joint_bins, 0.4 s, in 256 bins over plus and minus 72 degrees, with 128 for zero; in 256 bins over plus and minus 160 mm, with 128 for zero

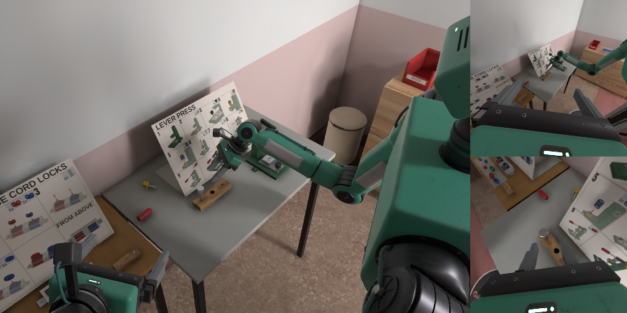R joints 18 12 1 90 39 -78 138, 668 -255 140, 47 43 -77, 68 -74 0, 44. L joints 27 62 6 113 122 -79 137, 500 330 570, 26 -88 -39, -97 -24 -10, 110. Torso joints 815. Base. Camera 207 560 1081, 31 -67 -68, -91 -42 1

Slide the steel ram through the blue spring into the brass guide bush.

129 126 126 128 126 129 128 103 128 128 128 128 128 128 128 255 128 128 128 128
